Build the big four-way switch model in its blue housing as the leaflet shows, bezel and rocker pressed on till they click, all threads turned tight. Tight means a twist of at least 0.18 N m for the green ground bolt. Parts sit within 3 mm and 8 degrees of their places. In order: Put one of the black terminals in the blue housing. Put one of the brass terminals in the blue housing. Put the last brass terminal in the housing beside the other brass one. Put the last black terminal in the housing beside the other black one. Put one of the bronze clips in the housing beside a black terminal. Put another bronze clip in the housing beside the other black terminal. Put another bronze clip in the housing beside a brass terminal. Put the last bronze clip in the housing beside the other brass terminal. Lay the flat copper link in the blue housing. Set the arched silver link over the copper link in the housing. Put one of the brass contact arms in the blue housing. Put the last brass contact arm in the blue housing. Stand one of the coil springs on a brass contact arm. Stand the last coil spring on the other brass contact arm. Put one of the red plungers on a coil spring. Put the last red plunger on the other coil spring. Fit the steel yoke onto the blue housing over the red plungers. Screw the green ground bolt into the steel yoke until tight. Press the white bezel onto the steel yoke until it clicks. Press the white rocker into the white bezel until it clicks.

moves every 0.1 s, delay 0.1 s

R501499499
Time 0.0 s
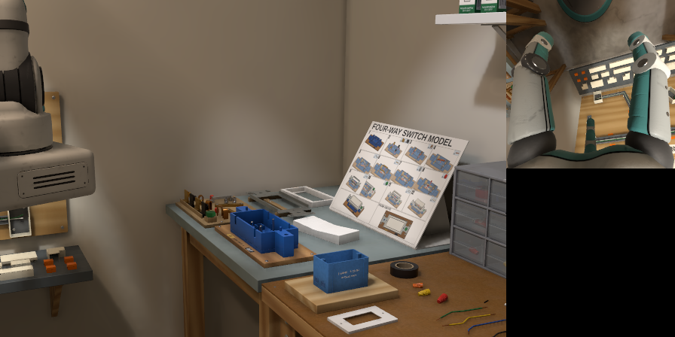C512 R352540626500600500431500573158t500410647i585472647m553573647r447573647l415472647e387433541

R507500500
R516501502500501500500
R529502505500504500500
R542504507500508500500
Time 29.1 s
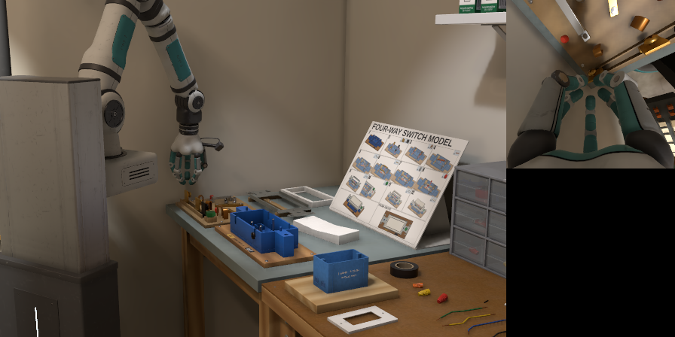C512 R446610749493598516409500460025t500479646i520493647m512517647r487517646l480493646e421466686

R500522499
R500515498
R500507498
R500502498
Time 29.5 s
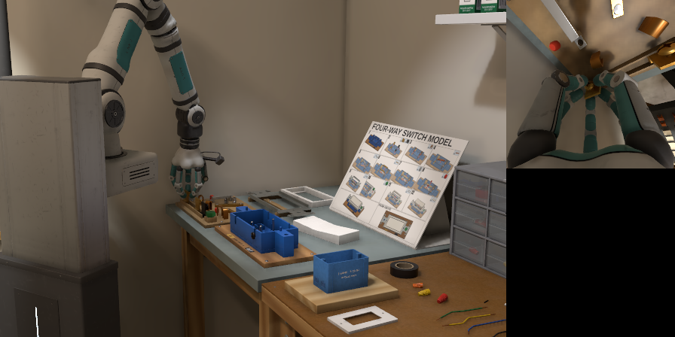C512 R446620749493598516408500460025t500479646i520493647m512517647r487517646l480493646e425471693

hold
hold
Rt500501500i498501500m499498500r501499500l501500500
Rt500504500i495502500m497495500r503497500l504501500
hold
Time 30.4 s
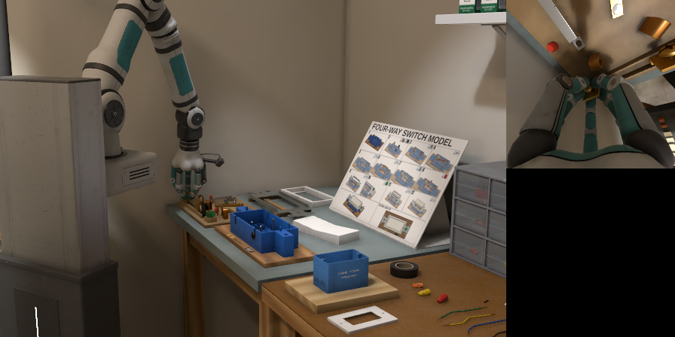C512 R446620749493598516408500460016t500484647i515495647m509513648r491513647l484495647e425471693

Rt500506496i492503495m494491494r504493495l508502495
Rt500511494i487504491m491487491r507489492l513504491
Rt500512494i485505490m491486490r508488491l515505490
R500497499
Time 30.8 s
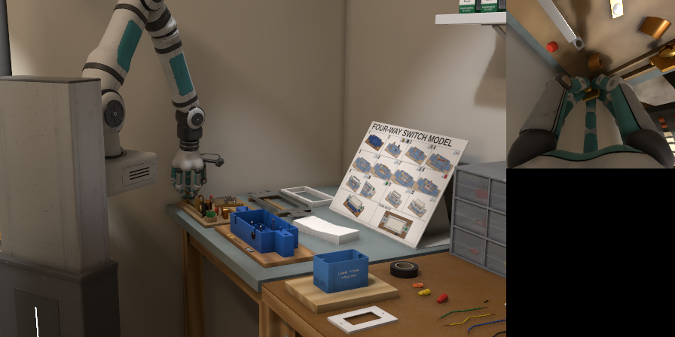C512 R446621749493598516408500460013t500484646i514496646m507512646r492512646l485495646e425471693

R500489499m493487492
R501479499500501500500r506489493
R502466496499506501500
R504458491498514502500
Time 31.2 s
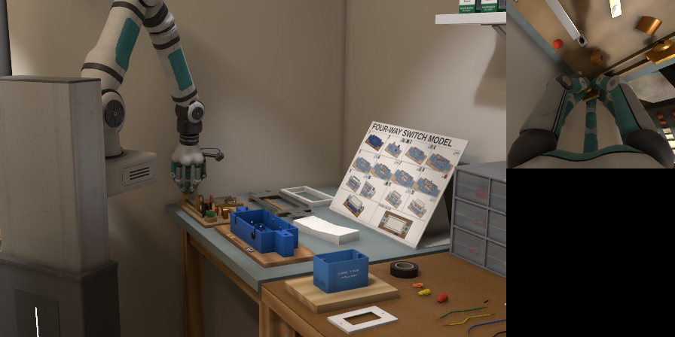C512 R446615749493598516408500461013t500484646i514496646m507512646r493512646l485495646e423469690

R509463479496527502500
R515474467494539503500
R519487461494545503500m494486492r505488493l514504492
R520496458494546502500
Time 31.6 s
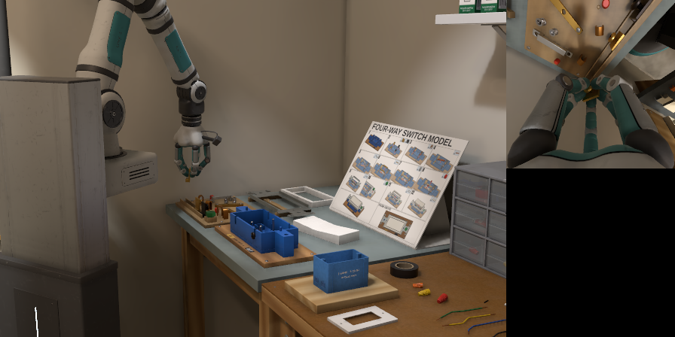C512 R451601739496599512400495506013t500484646i514496646m507512646r493512646l485495646e418462676

R520499457494547501500
R521499456494547501500
R521500456495547500500
R520501456496547499500
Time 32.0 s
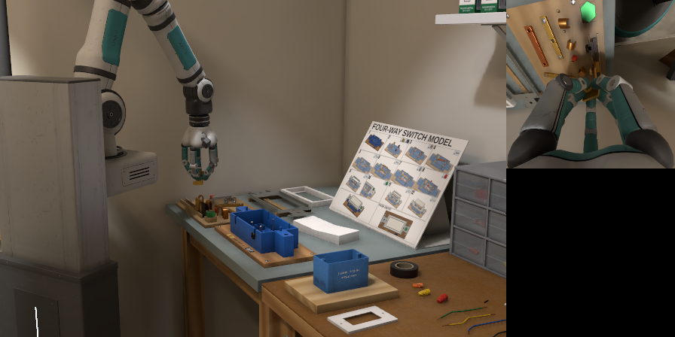C512 R460600721500600506428496569013t500484646i514496646m507512646r492512646l485495646e417460669

R520500457496547498500
R520500457497547497500
R520500457497547496500i486504491m495486492r504488493
R521500457498547495500
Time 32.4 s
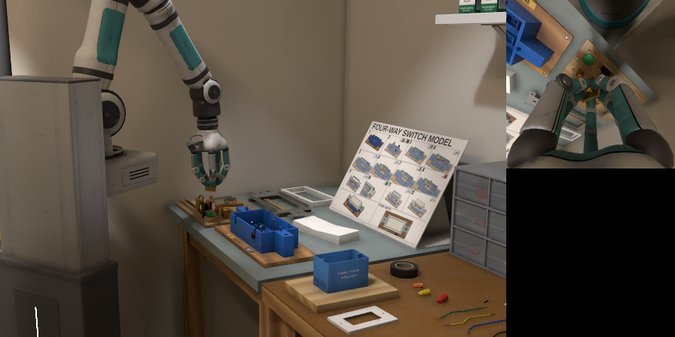C512 R469600702505600499490501599013t500484646i514496646m507512646r492512646l485495646e416459663

R521500457498547495500
R520500457499547494500
R520500457499546493500
R520500456500545493500
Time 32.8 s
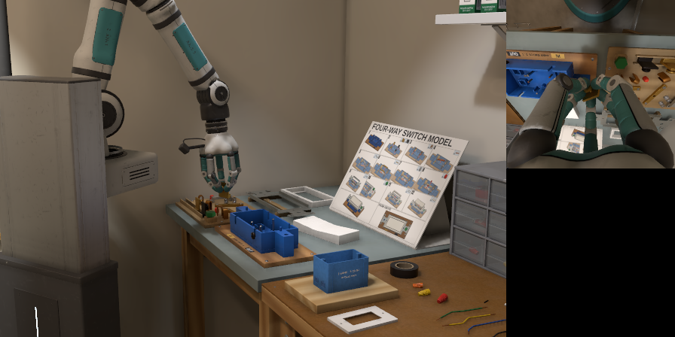C512 R478600684510599493556501583013t500484646i514495646m508512646r492512646l485495646e416458659

R521500456500540493500
R520501458500531494500t500511494i485504491m496486492r504489494l515504491
R513508472500518496500
R506514487500507499500
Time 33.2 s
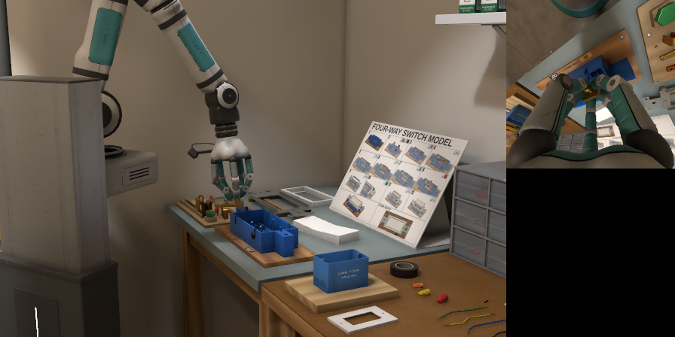C512 R486601666513598487590493543013t500484646i514495646m508511646r492512646l485495646e418458656

R502511496
hold
hold
hold
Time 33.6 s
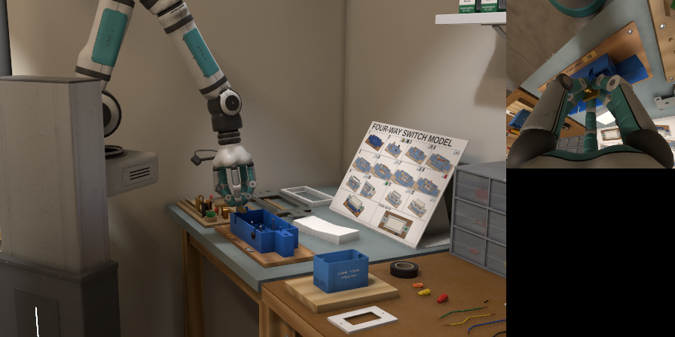C512 R487605664513598487591493540013t500484646i513495646m508511646r492512646l485495646e423459656

hold
R500500500m497486493r503489494
hold
R499500500
hold
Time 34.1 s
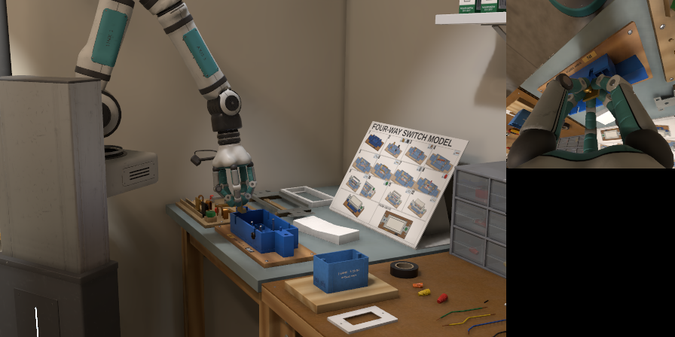C512 R487605664513598487591493540013t500484646i514495646m508511646r492512646l485495646e423459657

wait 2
Rt500512493i503499500m498491496r502492496l497499500
hold
Ri506498503l494498503
Ri506498503l494498503
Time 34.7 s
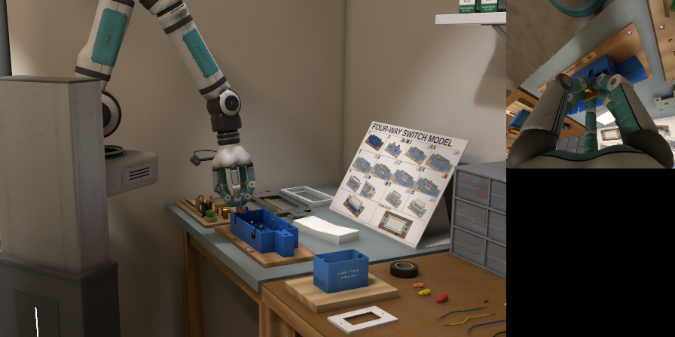C512 R487605664513598487591493540013t500484646i516495646m508512647r492512646l483495646e423459657

Ri506498503l494498503
Ri507498503l493498503
Ri507498502l493498502
Ri507498502l493498502
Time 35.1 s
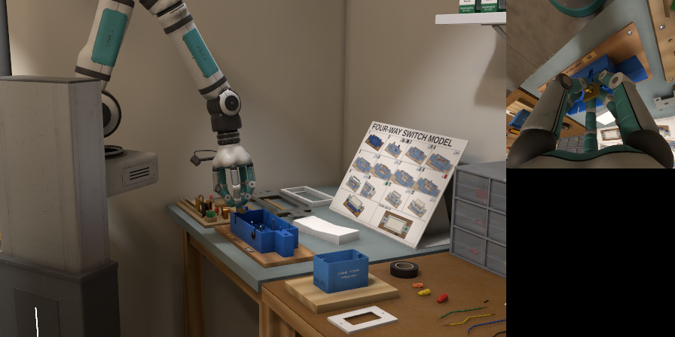C512 R487605664513598487591493540013t500484646i522492650m508512647r492512646l477492650e423459657

Ri507498502l493498502
Rt500511494i507498502m498492496l493498502
Ri507498502l493498502
hold
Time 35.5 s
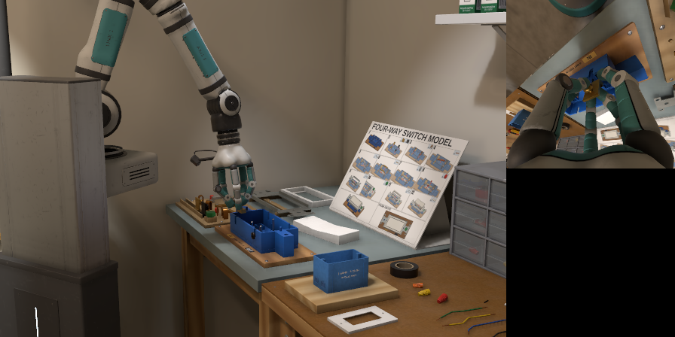C512 R487605664513598487591493540013t500484646i530490652m508512647r492512646l468490652e423459657

hold
R500501500
R500504500501501501500
R499507500501501502500
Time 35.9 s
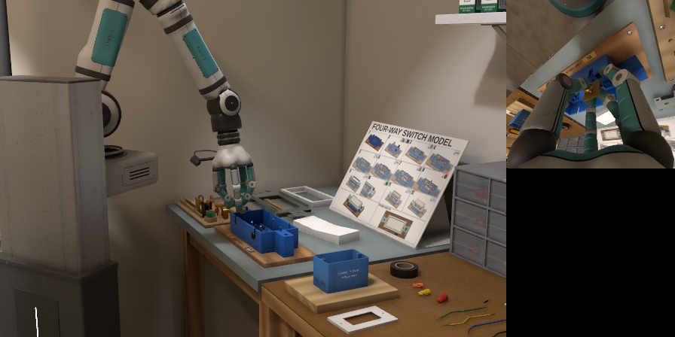C512 R487605664513598487591493540013t500484646i535489653m508512647r492512646l464489653e424460657

R498509499
R498510499
R497510499
R498509499
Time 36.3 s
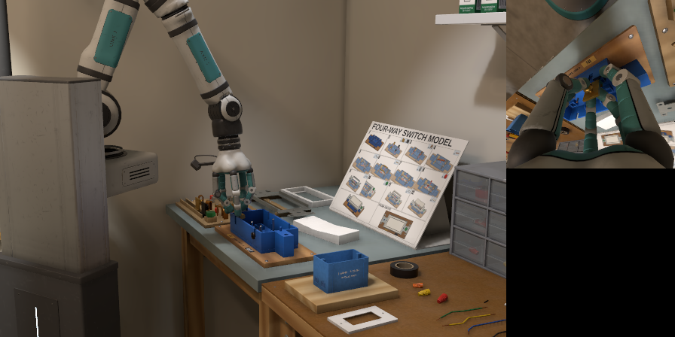C512 R486609664511599488592495539013t500484646i535489653m508512647r492512646l464489653e428461658

R499509499
R500509500
R500510500
R500510499
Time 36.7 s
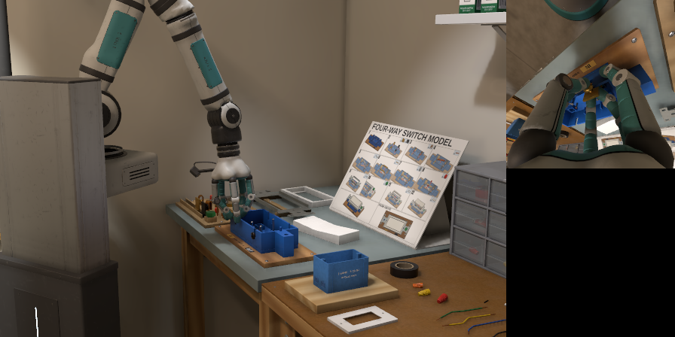C512 R486614664511599488592495539013t500484646i535489653m508512647r492512646l464489653e433463659

R499508499499500501500
R499504499
hold
hold
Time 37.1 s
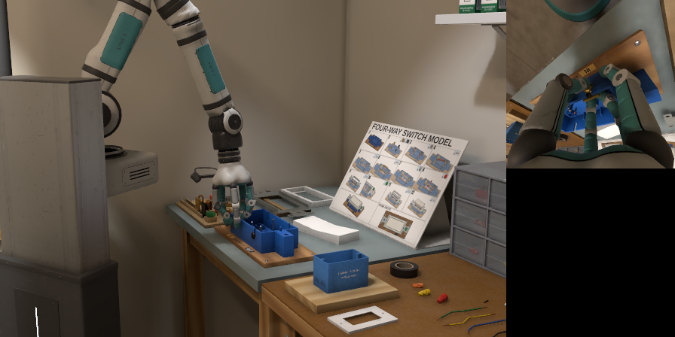C512 R486617664510599487592496539013t500485646i535489653m508512647r492512646l464489653e436464660

hold
Rt500496499i507497501m502502500r498502500l493497501
hold
Ri507498501m502502500r498502500l493498501
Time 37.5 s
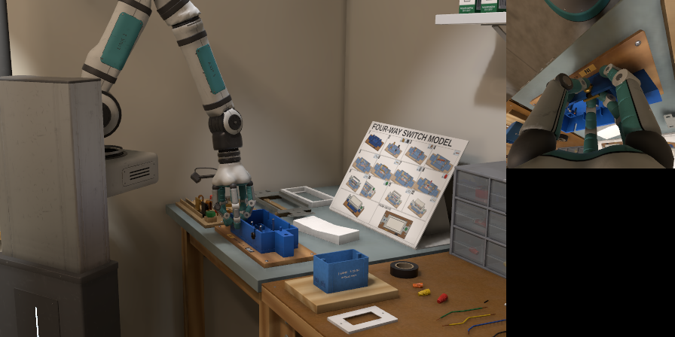C512 R486617664510599487592496539014t500484646i536488654m508513647r492513646l463488654e436464660

Rt500496500i507498501m502502500r498502500l493498501
R500500500t500495501i507498501m502502500r498502500l493498501
R500500500i507498500m502503500r498502500l493498500
Ri507498500r498502500l493498500
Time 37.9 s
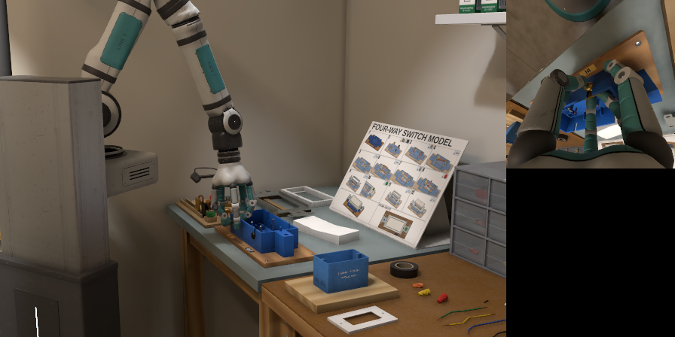C512 R486617664510599487592496539023t500479645i545485655m511515647r490515646l454485655e436464660

Ri507498500m502502500r498503500l493498500
Ri507498500m503502500l493497500
Rt500501499i507498499m504502500l493497499
Rt500502499i507498499m505502501l493497499
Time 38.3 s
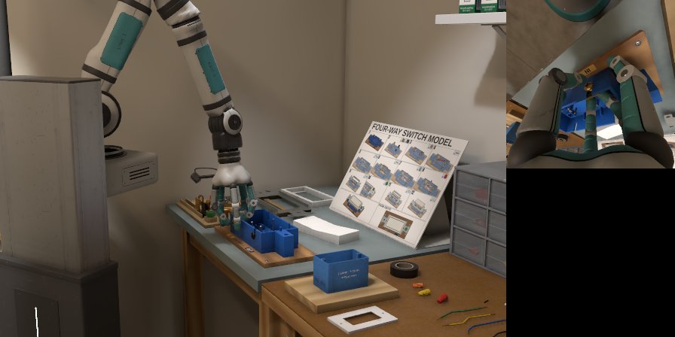C512 R486617664510599487592496539027t500476646i553483655m511517646r488518646l446483655e436464660

Rt500502499i507497499m505502502l493498499
R500498500t500501500i507497499m505501502l493498499
R500490501t500499501i507498499m504500502l493498499
R499481501t500498501i507498499m504499501l493498499
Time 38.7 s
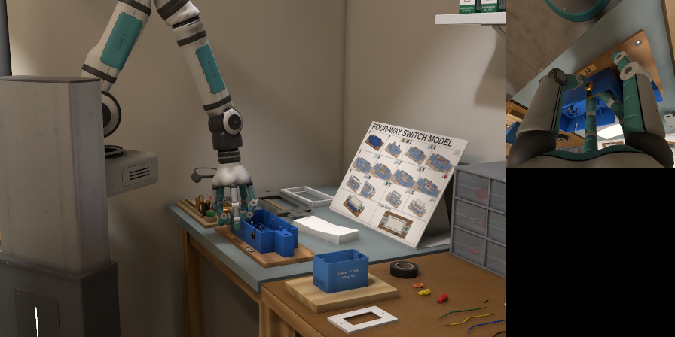C512 R486617664510599487592496539028t500478645i561480654m512518647r487519646l438480654e436464660

R499477500i507498499m500499501l493498499
R499478499i507498498m498500499r500499500l493498498
R500486499500500501500i507498498l493498498
Ri507498498m498501499l493498498
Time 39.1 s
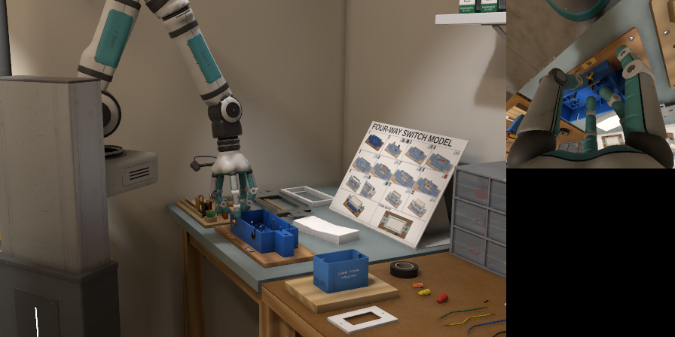C512 R486607664510599487592496540029t500476646i570477652m514517647r487519646l429477652e426460657

Ri507498498r500500501l493498498
Ri507498498l493498498
Rt500499501i506498498r499500501l494498498
Rt500490504i509497497m506508503r494507503l491497496
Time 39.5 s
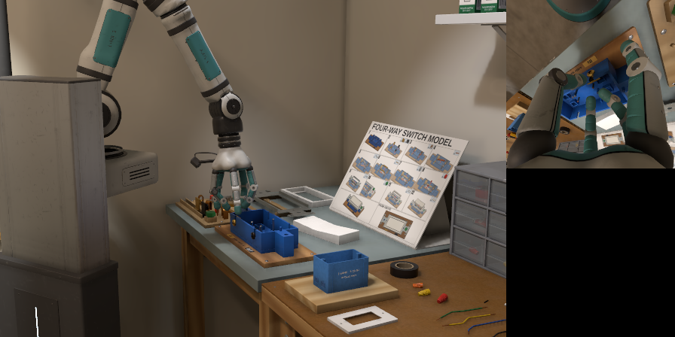C512 R486607664509599487592497539029t500476646i576475650m513518647r487519647l422475650e426460657

Rt500469507i514495494m518524506r481525506l483494492
Rt500455505i521493489m531542504r474535505l477492487
Rt500451499i526492484m533546498r467545498l481494488
Rt500466495i520494486l481494486
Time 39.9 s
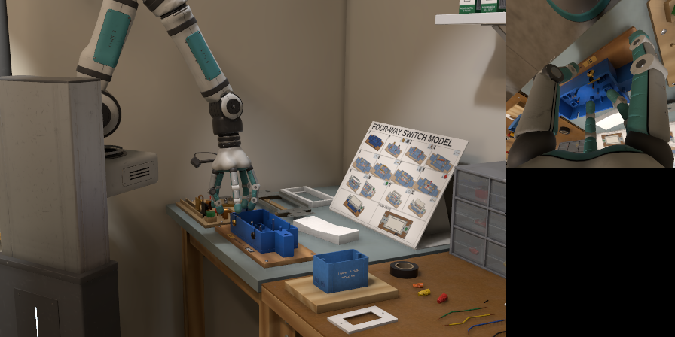C512 R486607664509599487592497539081t500449653i591470645m528538653r472538653l406469643e426460657

Rt500478494i514496489m514519494r485522494l489497492
Ri504498496m506508496l492497493
Rt500494498i504499496r497504498l497499497
Ri503499497
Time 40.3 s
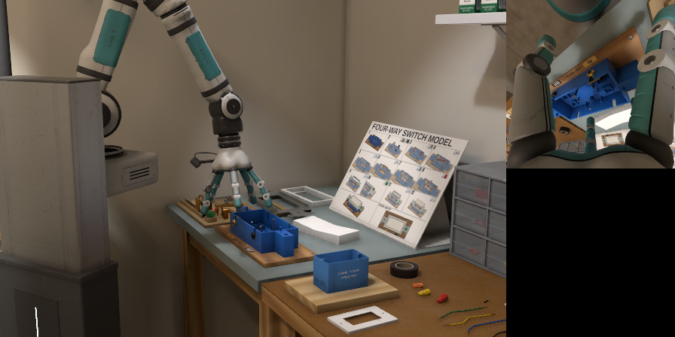C512 R486607664509599487592497539158t500412648i610464632m552572648r448571648l389464631e426460657

hold
R499500501t500503500m499499500r501499500
R496500507t500507500m497496500r503496500
R493500513t500510500m495493500r505493500
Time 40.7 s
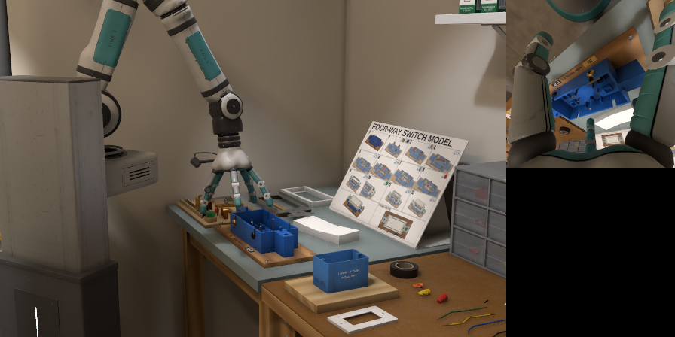C512 R486607664509599487592496539158t500410647i613463629m553573647r447572647l387463629e426460657

R491499518501500500500t500510499m494492499r506492499
R490500520t500509500m494491500r506492499
R490500520501500501500t500507500m494491500r506492499
R490500520502500502500t500505500m494491500r506492500
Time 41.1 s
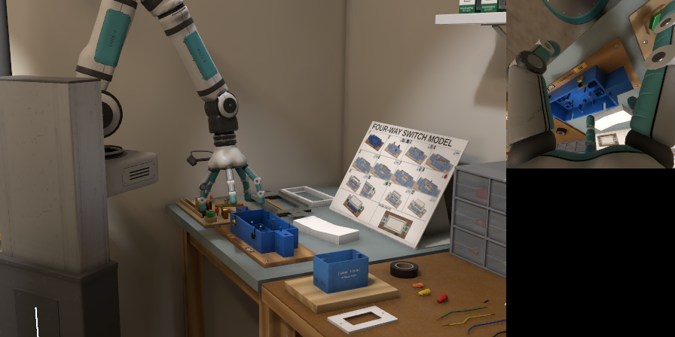C512 R482607672510599487592496539139t500423647i613463629m546563646r454563647l387463629e424460659

R490500521t500505500m493491500r506492500
R490500521502500501500t500506500m493491500r507491500
R490500520502500501500t500507500m493491500r507491500
R490500520502500501500t500508500m493490500r507490500
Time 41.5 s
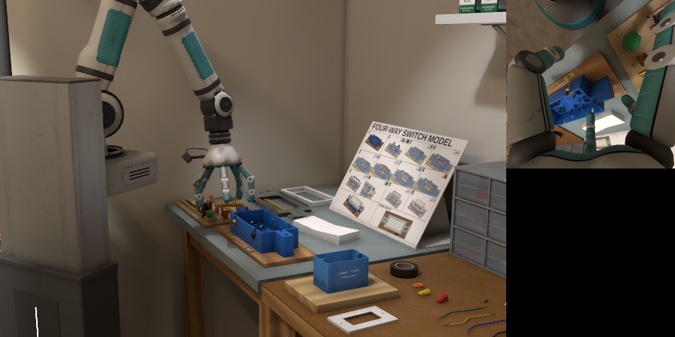C512 R478607681508599489592497539118t500430647i613463629m538553647r461553647l387463629e423460662

R490500520502500502500t500508500m493490500r507490500
R490500520502500502500t500508500m493490500r507490500
R491500521503500501500t500508500m493490500r507490500
R490500521t500508500m493490500r507490500
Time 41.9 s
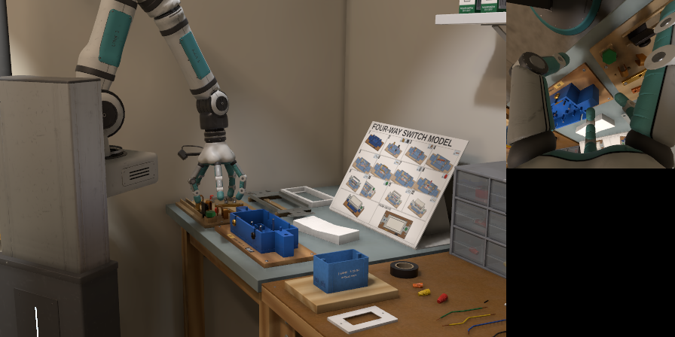C512 R473608690506599491592498539093t500439647i613463629m530541647r470542647l387463629e423460665

R490500520502499501500t500509500m493490500r507490500
R490500520502500502500t500510500m493490500r507490500
R490500520502500502500t500511500m493490500r507490500
R490500520502500502500t500511500m493490500r507490500
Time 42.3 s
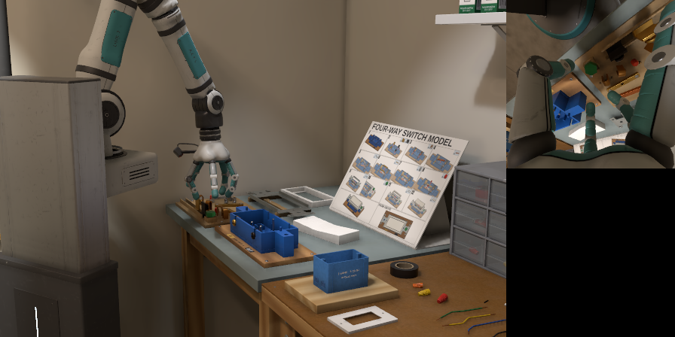C512 R469608700505600494592498539067t500450647i613463629m522530647r478530647l387463629e422461667

R491500520502500501500t500511500m493490500r507490500
R491499520502500501500t500511500m493491500r507490500
R490499520502500501500t500511500m496495500r504495500
R490500520502500502500t500511499m497496499r503496499
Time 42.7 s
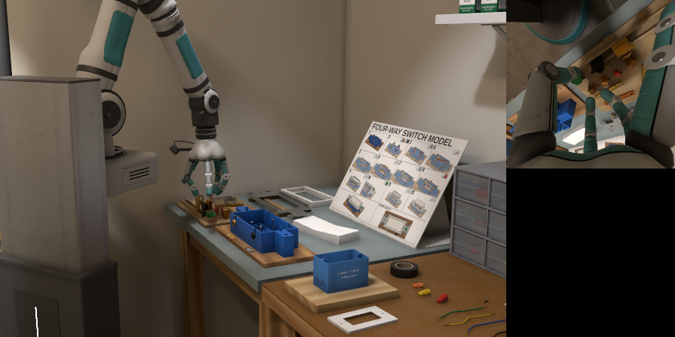C512 R465608709503600496592499539040t500464647i613463629m514519647r486519647l387463629e422461671

R490500520502500502500t500511499
R490500520502500501500t500507499
R490499520502500501500t500502498i498500502m497497498r503496498l502501502
R491501519502500501500t500500501i499500500m499500500r501500500l501500500
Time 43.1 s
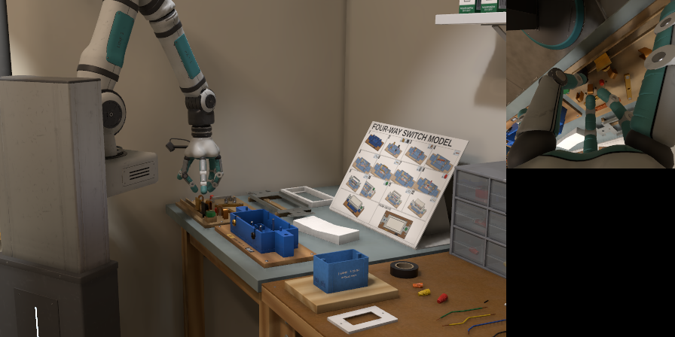C512 R460608718501600498592500539025t500477646i613463629m511516646r488516646l387463629e422462674

R493507513t500503501m500500501l500500499
R496511508t500502501m501501501r499501501l499500499
R499508503t500501500
Rt500504498i503499498m498497498r502497499l500500501
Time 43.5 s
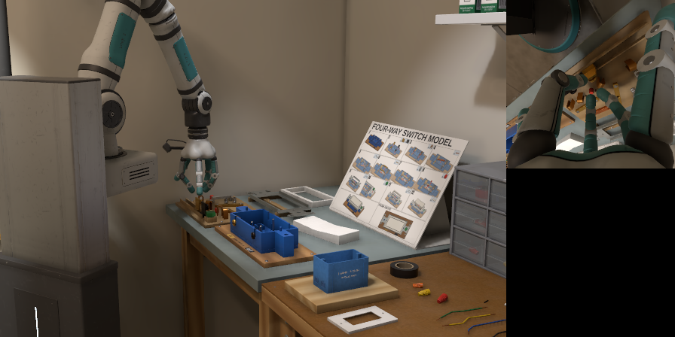C512 R457611725501600500592500539023t500479647i609464633m511515647r489515646l388464629e423464679

Rt500502500i504499496m501500500r499500500l500500501
Rr500501500
Rm501501501
Rl499500499
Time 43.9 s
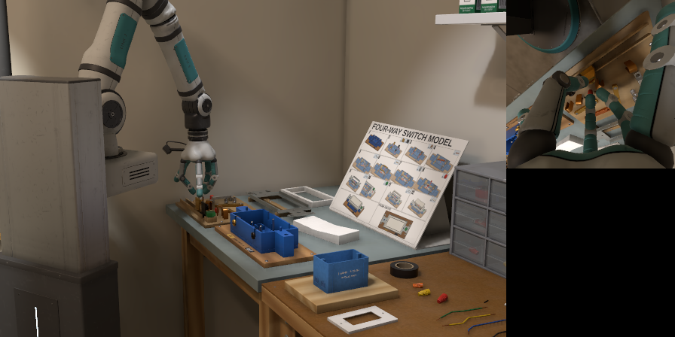C512 R457612725500600500592500539021t500481646i611464630m511514646r489515646l387464630e423464680

R500503499
R499509499500499500500l498499498
R500513499
R500513499
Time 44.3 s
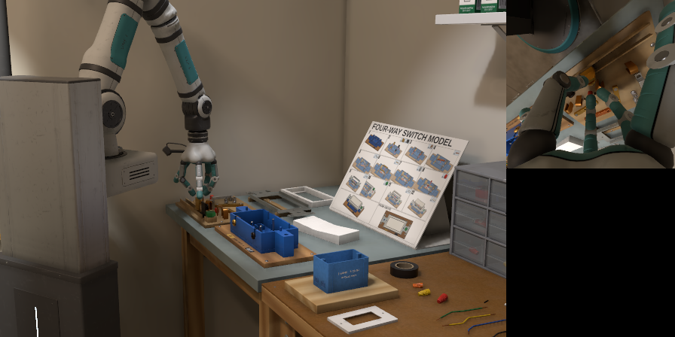C512 R457614725500600500592500540022t500481646i612464629m511515647r489516646l388464630e424465681

R500512498l500500499
R500511498
R500507499
Rl497499497
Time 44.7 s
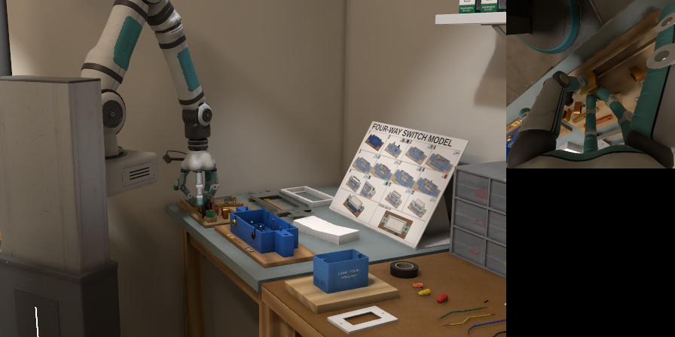C512 R457619725500600500592500540022t500481646i612464629m511515647r489516646l389464631e427468685

Rl496499496
R500499498l496499496
Rl496499496
hold
Rt500501500m499498500r500499500l497499497
Rt500505500m497496500r502496500
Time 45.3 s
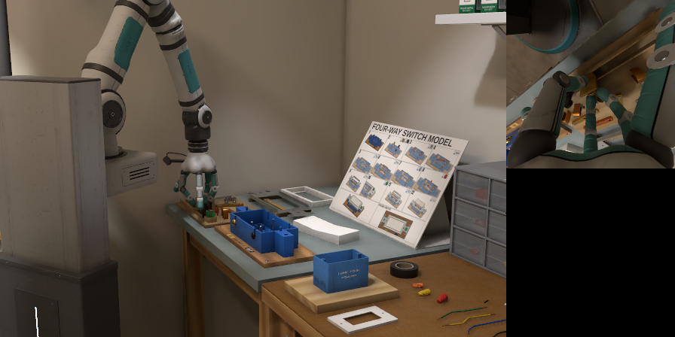C512 R457620725500600500592500540022t500481646i612464629m511515647r489516646l390464632e428468686

hold
Rt500505500m496496500r503496500
Rt500501500m499499499r501499500
Rt500504497i499500501m497496497r503497497l498499498
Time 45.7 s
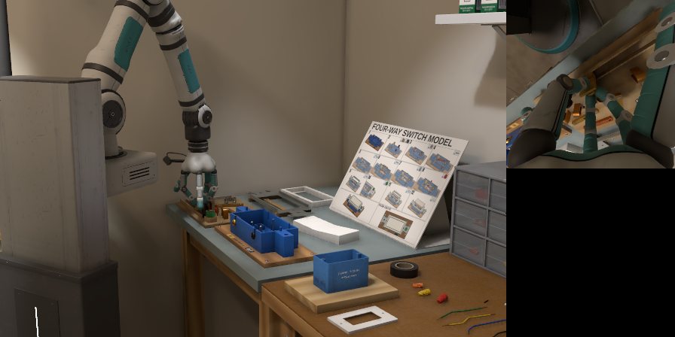C512 R457620725500600500592500540015t500485647i612464629m509512648r490513647l390464632e427468686

Rt500508495i496501504m495493495r505494495l501500501
Rt500511493i494502505m493491494r506492494l505501504
R500498499t500510494i494502505l507502505
R500490499i494502505m494492495r505493496l507502505
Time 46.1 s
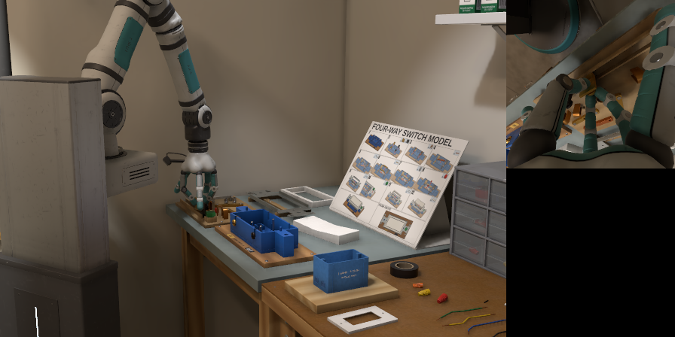C512 R457620725500600500592500540013t500486646i608465633m509511647r491512646l393465634e428468686

R501480498i494502505l506502505
R506470493i494502504l506502504
R512464486500500501500i494502504l506502504
R523473475t500509495i494502504
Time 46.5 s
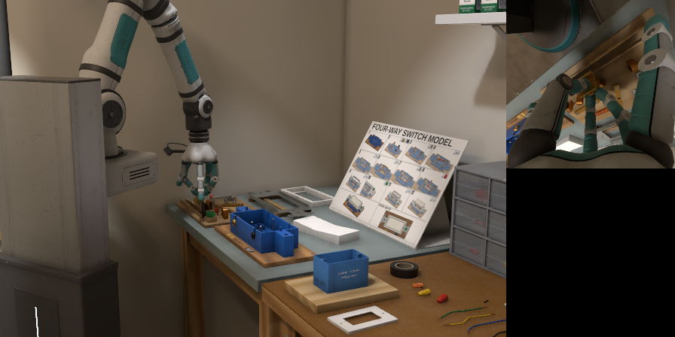C512 R459611723500600500592500540013t500486646i601467638m509511647r491512646l401468640e424465680

R532486467499500502500i493502504l504502502
R536494463
R537496463499500501500i494502503l504501502
R536496462499500501500i494502503l504501502
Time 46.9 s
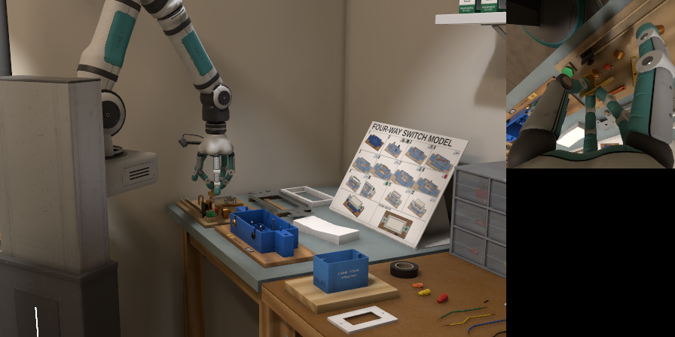C512 R472605710498600500592502540013t500486646i594469643m509511647r491512646l406470643e424462670

R536496462499500501500
R536496462499500501500
R536496462l503501501
R536496463499500501500
